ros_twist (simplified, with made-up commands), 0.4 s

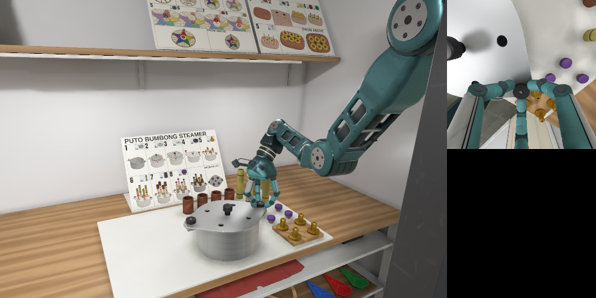R 480 187 126, 0 0 -100, 55 -84 0, 29, tips 0 -22 151, 18 10 151, -22 13 152. Base. Camera -419 351 573, 96 -4 -28, -4 -100 2

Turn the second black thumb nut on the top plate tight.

twist: {linear: {x: 0.000, y: 0.000, z: 0.000}, angular: {x: -0.01, y: 0.00, z: -0.28}}
gripper: {position: 0.009}
thumb: {thumb_x: 0.000, thumb_y: 0.034, thumb_z: -0.016}
index: {index_x: -0.041, index_y: -0.025, index_z: -0.021}
middle: {middle_x: 0.047, middle_y: -0.026, middle_z: -0.023}
cmd_vel: {linear: {x: 0.000, y: 0.000}, angular: {z: 0.000}}
